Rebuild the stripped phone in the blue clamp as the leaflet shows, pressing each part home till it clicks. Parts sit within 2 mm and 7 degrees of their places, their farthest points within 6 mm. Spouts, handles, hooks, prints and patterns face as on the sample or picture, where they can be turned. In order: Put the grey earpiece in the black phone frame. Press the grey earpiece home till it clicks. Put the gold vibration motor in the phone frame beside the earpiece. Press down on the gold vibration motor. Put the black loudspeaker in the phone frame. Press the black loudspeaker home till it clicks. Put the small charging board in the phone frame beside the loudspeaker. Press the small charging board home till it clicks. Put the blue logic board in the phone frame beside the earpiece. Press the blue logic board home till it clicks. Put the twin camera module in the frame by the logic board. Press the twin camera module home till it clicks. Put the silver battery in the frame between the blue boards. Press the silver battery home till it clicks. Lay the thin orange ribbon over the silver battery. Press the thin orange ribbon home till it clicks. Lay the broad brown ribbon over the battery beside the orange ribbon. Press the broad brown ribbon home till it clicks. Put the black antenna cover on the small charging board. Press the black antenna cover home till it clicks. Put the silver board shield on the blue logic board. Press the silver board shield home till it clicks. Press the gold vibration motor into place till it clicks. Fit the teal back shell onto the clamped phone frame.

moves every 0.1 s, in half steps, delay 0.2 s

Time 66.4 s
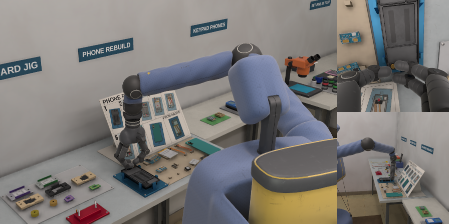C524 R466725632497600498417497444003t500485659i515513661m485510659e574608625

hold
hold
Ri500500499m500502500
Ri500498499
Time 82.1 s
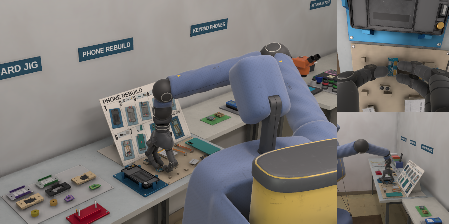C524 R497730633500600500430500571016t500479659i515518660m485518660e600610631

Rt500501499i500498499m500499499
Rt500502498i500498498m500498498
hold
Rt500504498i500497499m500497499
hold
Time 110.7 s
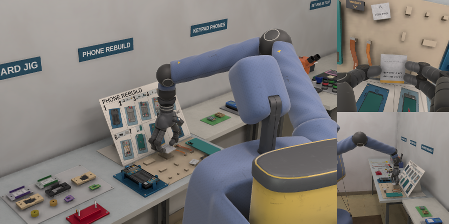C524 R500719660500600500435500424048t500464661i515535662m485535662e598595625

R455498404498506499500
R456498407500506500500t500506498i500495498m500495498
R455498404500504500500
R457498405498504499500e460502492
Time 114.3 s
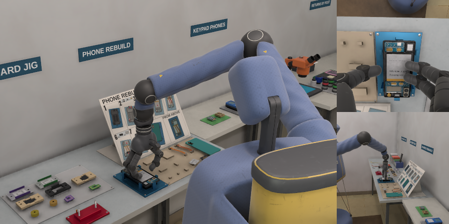C524 R481722614501600500424500435048t500465661i515535663m485535663e582595622

R499520497t500500499i500501500m500501500e492510503
R498520499t500500498i500501500m500501500
R500524500i500502501m500502501
R502528501i500503502m500503502
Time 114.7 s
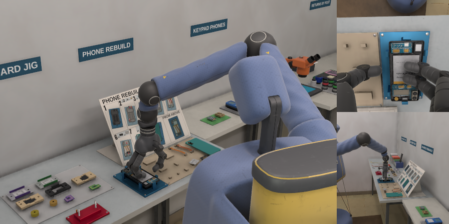C524 R483725616500600499422499437045t500465660i515532659m485532659e584597623

R502526501i500504504m500504504
R504524502503502497500i500503504m500503504
Ri500503505m500504505
Ri500504505
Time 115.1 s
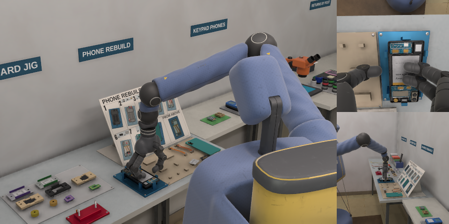C524 R483726615498600498422498437043t500465659i515531656m485531656e585598624

R502522501i500505507m500504506
R502512501i500506508
R503498503i500505507m500505507
R506476511502500494500i500506507m500506507
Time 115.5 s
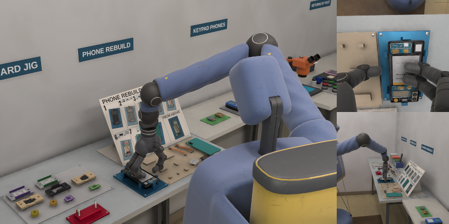C524 R483726616498600498422497437044t500465659i515531656m485531656e586599624

R512458522504496495500t500502500i500499504m500499504
R524462547503490497500t500510500i500489499m500489499e523472492
R540482570503488499500t500512500i500489497m500488497e534486501
R547494586500486500500t500512499i500492497m500492497e541496506
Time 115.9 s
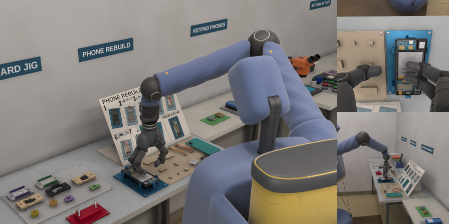C524 R486720622500600500424500435043t500468659i515533663m485533663e589594623

R546498588500484500500t500504499i500493498m500493498
R545498585503484499500t500501499i500494499m500494499
R545498585503484499500i500495500
R545496585501484498500t500501500i500495500m500495500e526502504
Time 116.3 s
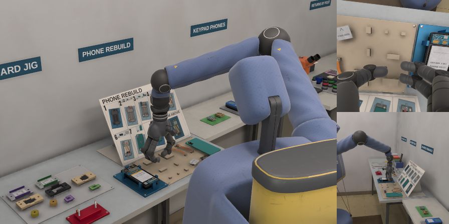C524 R496720639500600499431499427023t500478658i515524660m485524660e596593624

R546496583500486500500t500502500m500497500e523500503
R547498586502484501500t500499500i500499500m500500501
R546502583503484499500t500501499i500498499m500499499
R535516568503488499500t500502500i500499500m500499500e516538519
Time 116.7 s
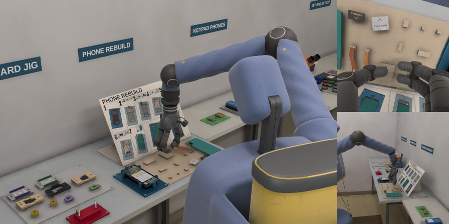C524 R506719658500600499441499420017t500478658i515518660m485518660e603593624

R523532548503492499500t500502499i500498499m500498499e514552525
R515536526t500503499i500497499m500497499
R504526506t500501500i500501500m500500501
R499512497502500501500t500501501m500501501
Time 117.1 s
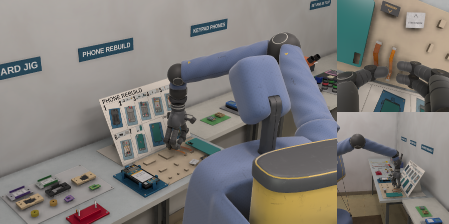C524 R514726673500600499448500415014t500480658i515517659m485517659e607600628

Ri500502501
Rt500500501m500501500
hold
R499498497
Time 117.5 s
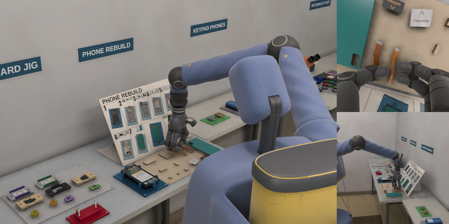C524 R514727673500600500448500415014t500481658i515518660m485518660e608601629

R499502497500498500500
R499506497
R499508497
R499508497
hold
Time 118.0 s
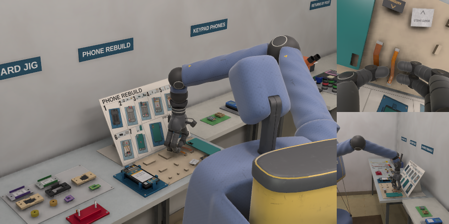C524 R514728673500600500449500414015t500481659i515518660m485518660e607602629

hold
Rt500504500i500496500m500496500
Rt500505500i500495500m500495500
Rt500505500i500495500m500495500
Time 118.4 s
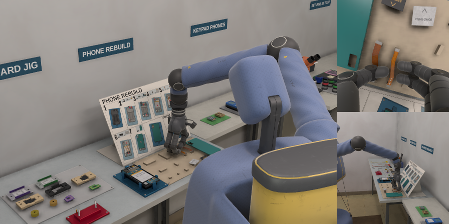C524 R514730672500600500448500414015t500481659i515518660m485518660e607603629

Rt500504500i500495500m500495500
Rt500503500i500495500m500495500
Rt500504500i500495500m500495500
Rt500499500i500499500m500499500
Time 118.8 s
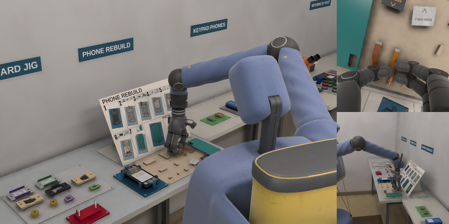C524 R514730672500600500448500414004t500486659i515513660m485513660e607603629

Rt500501498i500498498m500499498
Rt500503498i500498498m500498498
hold
Rt500503499
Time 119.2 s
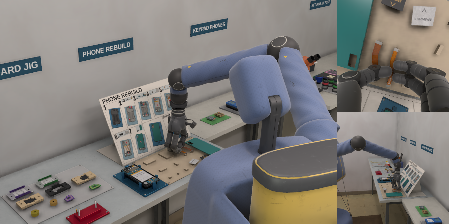C524 R514730672500600500448500414000t500487659i515510660m485510660e607603629

R499494497
R499484497
R498472495
R489454480
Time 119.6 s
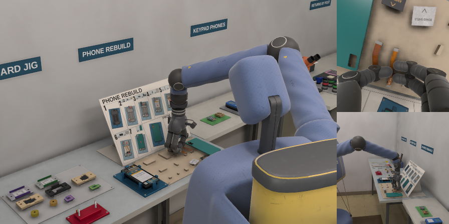C524 R514730672500600500448500414000t500488659i515510660m485510660e607603629

R476442462
R463456437e479476487
R453482418e469488492
R444496408e463496496
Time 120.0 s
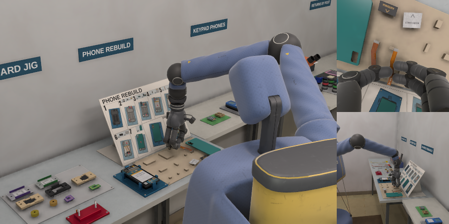C524 R510720667500600500448500414000t500488659i515510660m485510660e606596626

R444498408498502499500
R447498407
R447498407500502500500
R446498409e455500493
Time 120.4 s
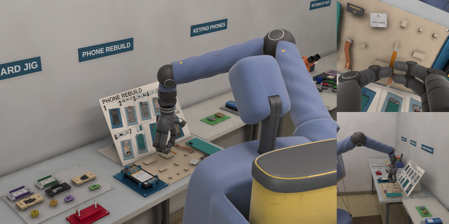C524 R500719650500600500448500415000t500488659i515510660m485510660e601595625

R445498406e450500490
R446498409e449504492
R446498409498502499500e447506492
R451504418e449508492
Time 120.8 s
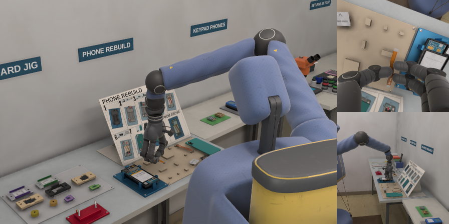C524 R487719628500600501447501415000t500488659i515510660m485510660e588594623

R457510426e453512494
R472516452
R486520475
R497512492499500502500
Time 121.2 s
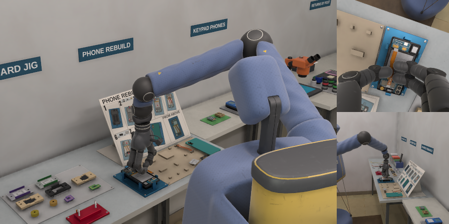C524 R478720613501600500446501416000t500488659i515510660m485510660e579595621

hold
hold
hold
R496500498
